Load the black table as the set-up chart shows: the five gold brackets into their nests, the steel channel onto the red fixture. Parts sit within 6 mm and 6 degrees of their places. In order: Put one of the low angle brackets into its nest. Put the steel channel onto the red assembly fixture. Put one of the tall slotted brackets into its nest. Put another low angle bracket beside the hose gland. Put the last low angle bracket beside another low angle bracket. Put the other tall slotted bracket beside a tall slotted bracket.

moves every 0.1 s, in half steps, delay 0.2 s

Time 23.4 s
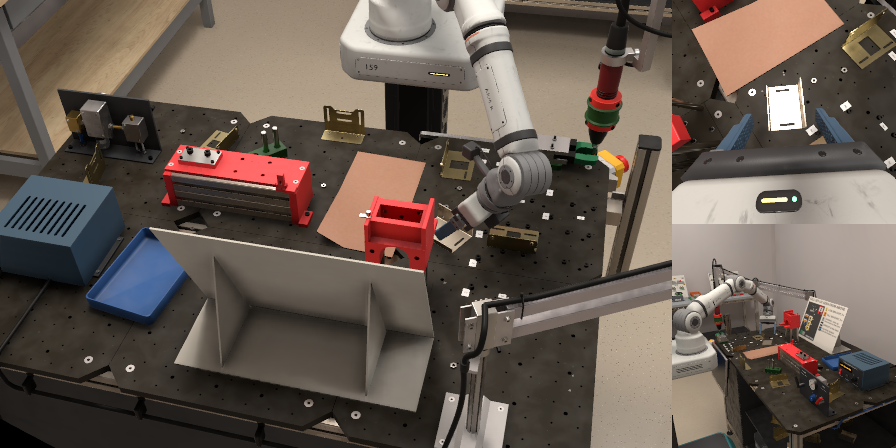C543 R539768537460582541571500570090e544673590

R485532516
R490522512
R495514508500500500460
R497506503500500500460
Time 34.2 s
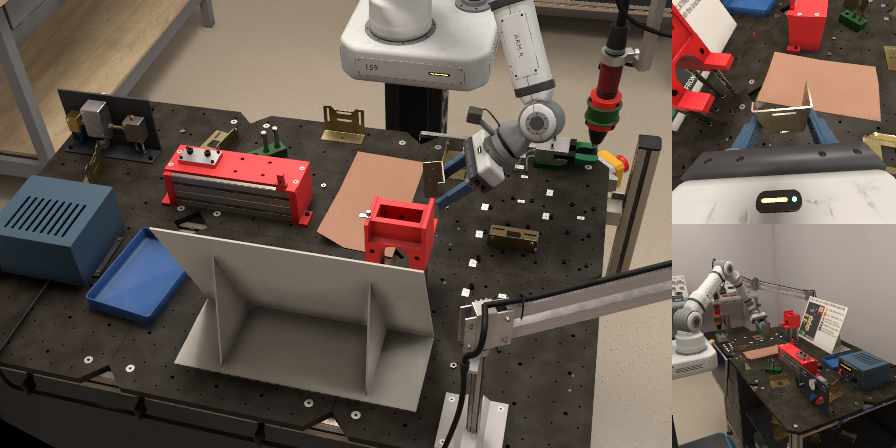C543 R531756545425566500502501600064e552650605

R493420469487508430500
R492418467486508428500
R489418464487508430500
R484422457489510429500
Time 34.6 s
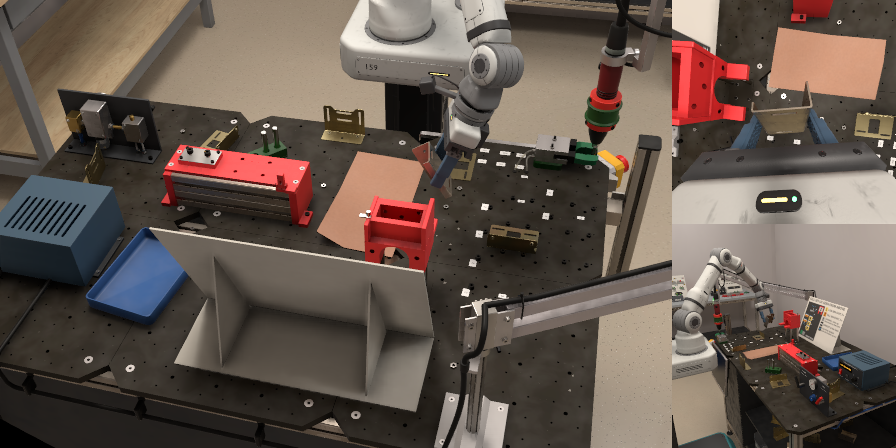C543 R529738538466594495509508599064e536633615

R479432448492508431500
R470456436494508430500
R462482431494508430500
R459500428495508434500
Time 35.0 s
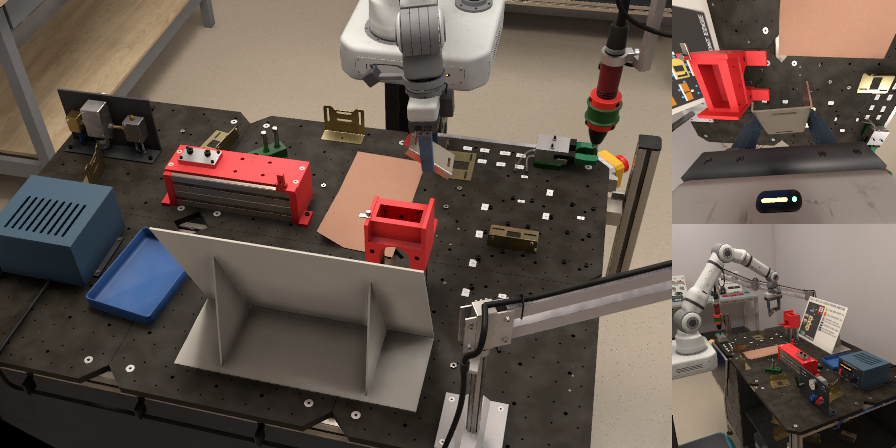C543 R525722529514598489520509598064e521627621

R457506430495506440500
R465506445498504458500
R472508459497502475500
R482506475
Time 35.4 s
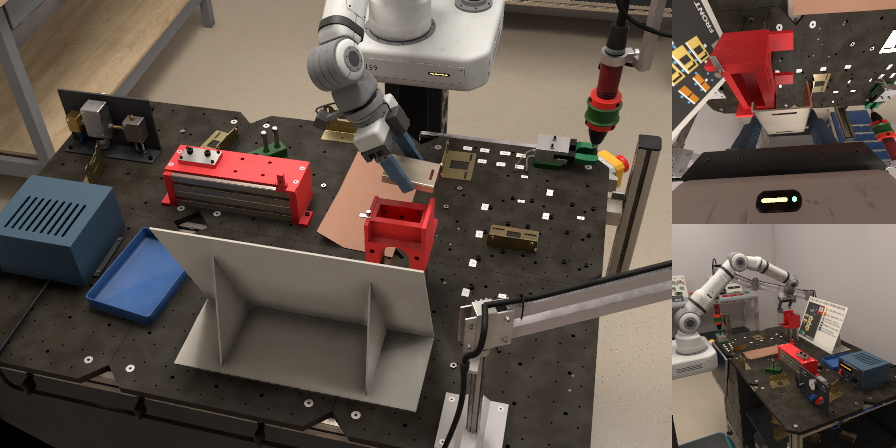C543 R517722515554583484527501596064e506638610

R488504485501500496500
R493502494
hold
hold
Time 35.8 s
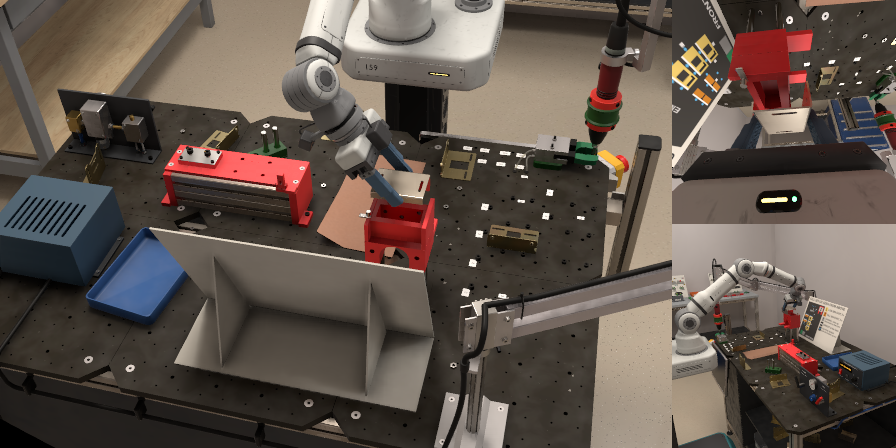C543 R513723509559579484527500596064e501647604

hold
hold
R503510501498500501500
R504520505499498503500
R503526503499496503500
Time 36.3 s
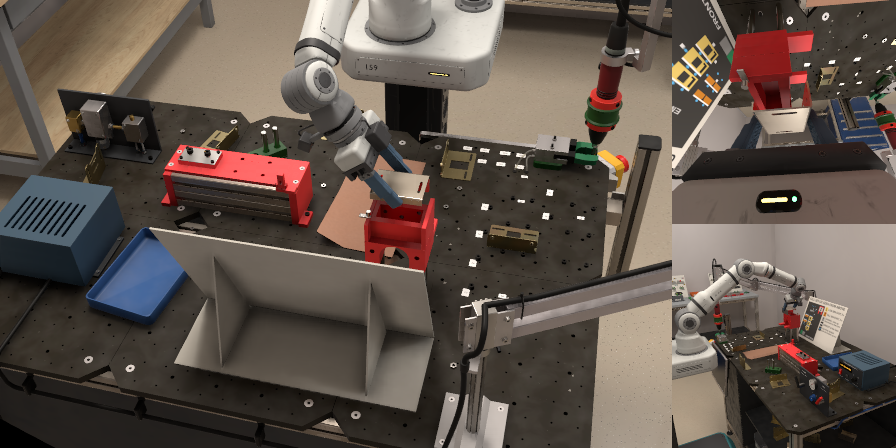C543 R513723509559579484527500596064e501647604

R500524500
R500518500500498500500
R503508501
R506502498
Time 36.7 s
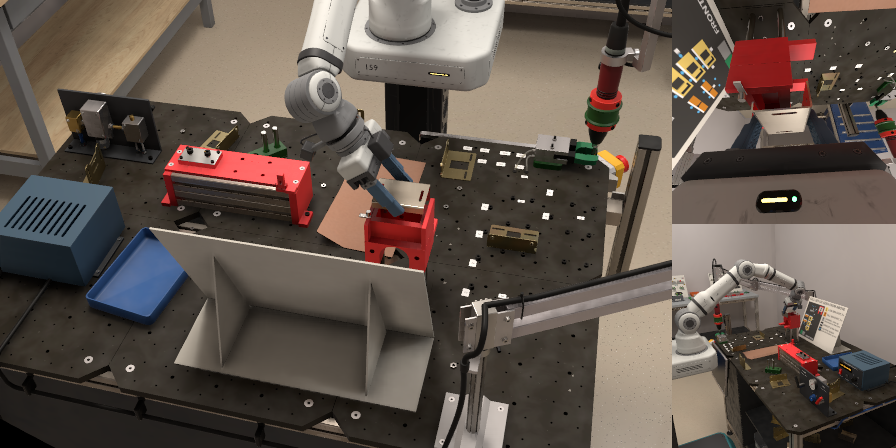C543 R513728510559579484525501597064e501648603

R508500493
R503500486
R499500479
R499500479
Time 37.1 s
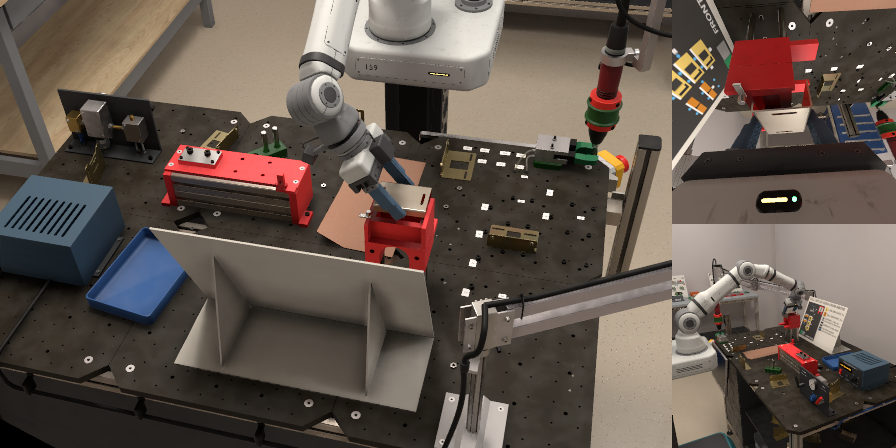C543 R514729509559580484525501597064e501649602

R500500483
R503500490499502498500
R504500494499506498500
R506508498
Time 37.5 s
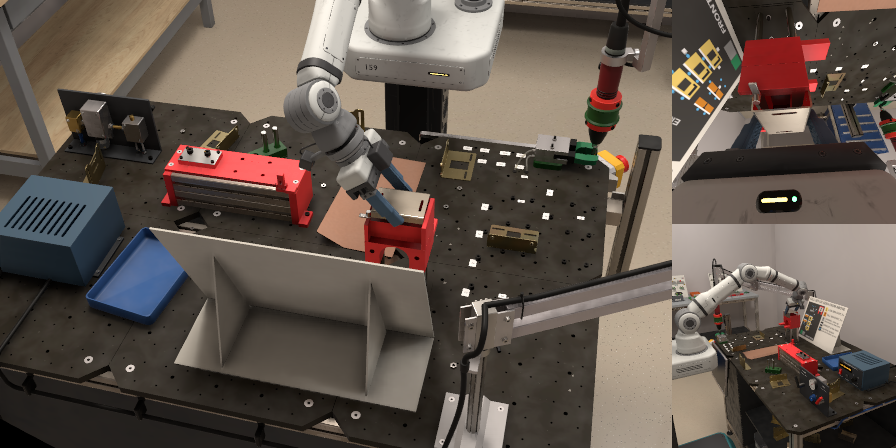C543 R513729505559580484525500597064e500653600

R504516501
R504522501
R503518501
R503512501
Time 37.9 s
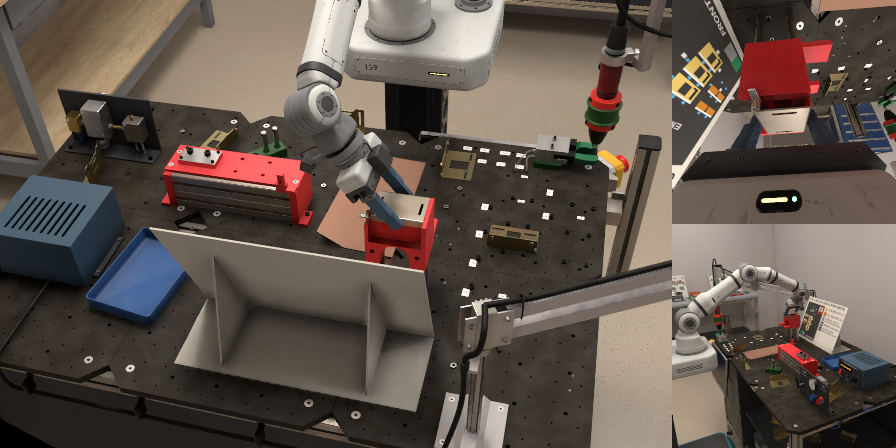C543 R513732505559579483527500596064e500654600

R503508501
hold
hold
hold
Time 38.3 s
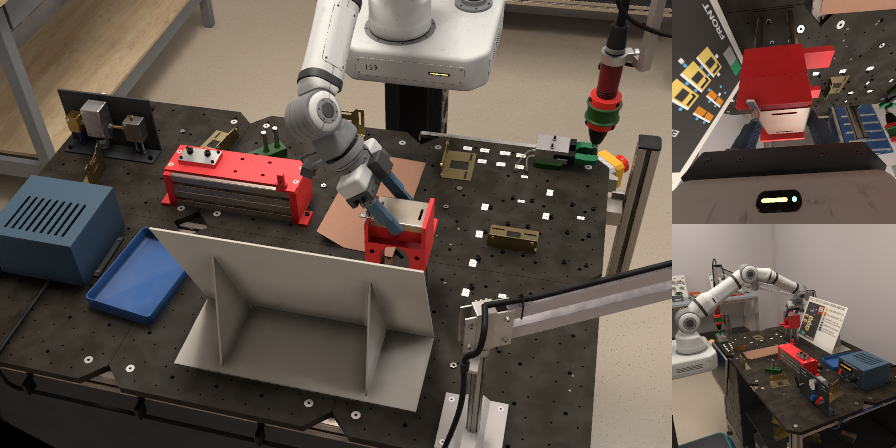C543 R513734505559579483527501596064e500654599

R503500501500500500518
hold
hold
hold
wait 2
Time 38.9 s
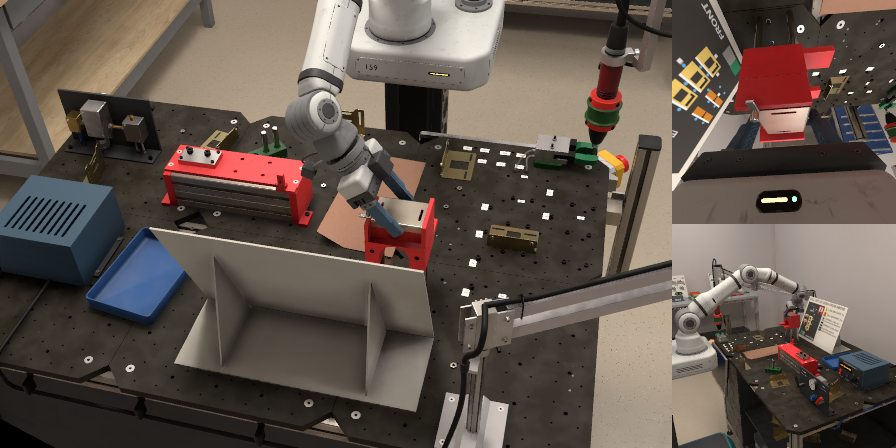C543 R513734505559579483527501596076e500654599

hold
hold
R484478504
R469458509500500500460
R462448514500500500460
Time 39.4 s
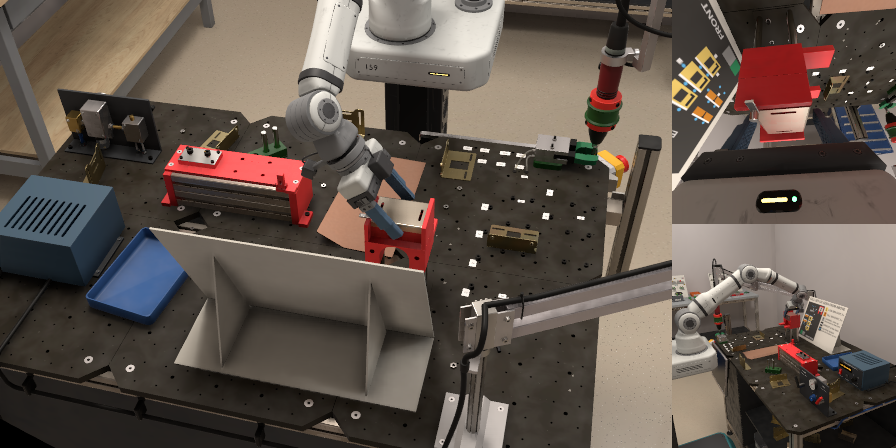C543 R513734505559579483527501596082e500654599

R461456516499500503460
R445472529497496503460
R421486546496492506465
R399496561491484510500
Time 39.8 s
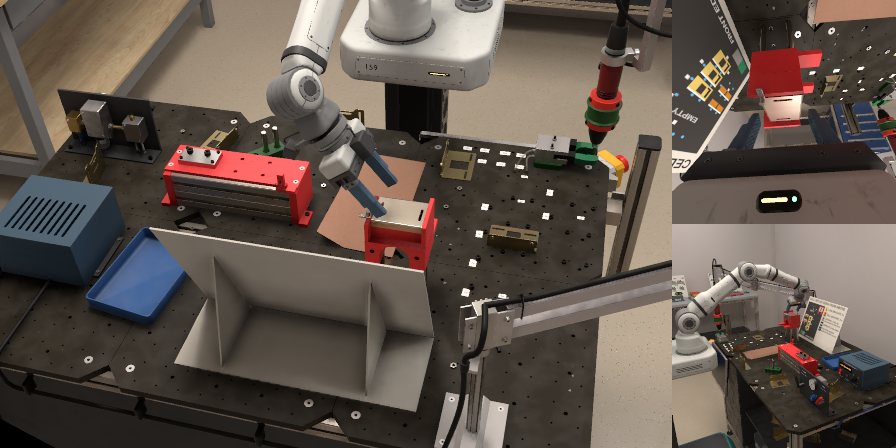C543 R505725508558580482527502596065e498651602

R390498566487476516500
R388500567485470518500
R386500567486466520500
R386502567487464522500
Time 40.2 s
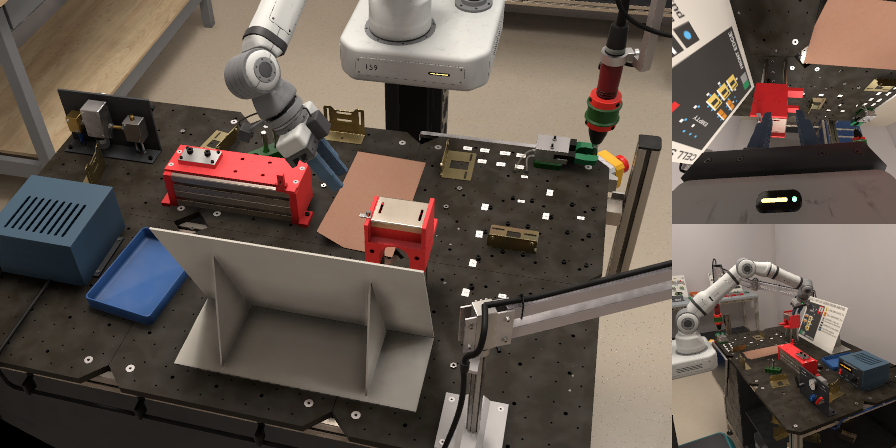C543 R487724519554582483517509598034e490645609

R386502565485464523500
R386502565487462522500
R386502567489462521500
R386506567489462521500
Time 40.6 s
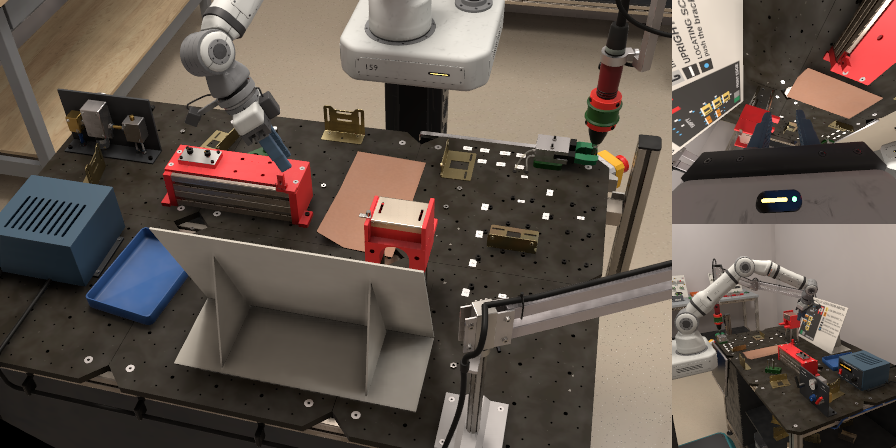C543 R461724534544589486487522597034e482643616

R386508567488462519500
R386512567490462521500
R387516565492462520500
R389520564494460519500
